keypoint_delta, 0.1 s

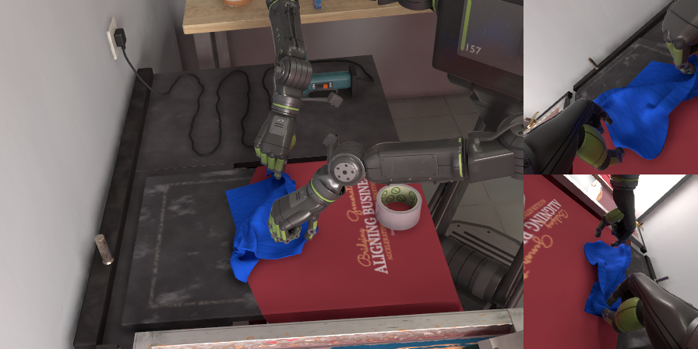R -35 905 1022, -12 99 6, -35 1 -93, 0, tips 16 39 123, 17 58 125, 7 45 63, -10 43 56, -22 42 51. L -13 904 823, -2 100 0, 100 2 3, 29, tips 15 -16 124, 15 -78 126, 6 -44 74, -10 -41 66, -21 -39 59. Camera 946, -6 66 74, 100 8 0

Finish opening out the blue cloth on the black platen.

R500500500502500504499500496t500511496i501489496m500500500r500500500l500500500 L501514501503501500494500499t500501500i500501500m500500500r500500500l500500500
